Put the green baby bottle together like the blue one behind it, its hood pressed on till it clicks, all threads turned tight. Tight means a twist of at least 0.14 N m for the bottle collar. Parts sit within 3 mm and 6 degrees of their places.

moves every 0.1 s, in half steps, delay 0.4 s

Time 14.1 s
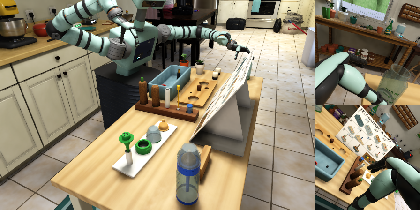C531 R466562494500600500581500441081t513490603i518589604m503590605e379549514 L626608561494550414400500507081t513510603i518411604m503410605e577592669

hold
L496502498
L492508488
L489516475
L490524461
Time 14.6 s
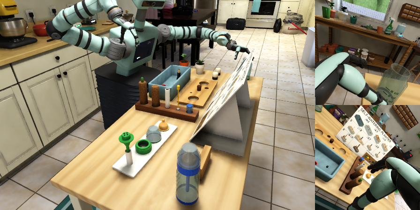C531 R466562494500600500581500441081t513490603i518589604m503590605e379549514 L626608561494550414400500507081t513510603i518411604m503410605e577592669

L493530453
L495530451
L493526456t500498501i500502501m500503500
L495522467t500492501i500508501m500508500
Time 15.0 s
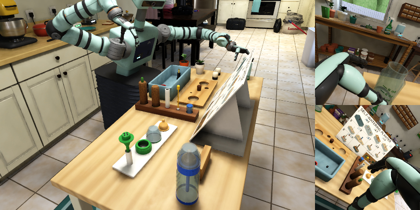C531 R466562494500600500581500441081t513490603i518589604m503590605e379549514 L625610558494550414400500507081t513510603i518411604m503410605e577594667

L497516476t500489501i500511501m500512500
L498510486t500487500i500512500m500512500
L499504496t500489500i500511500m500512500
L497502500t500488500i500511500m500512500
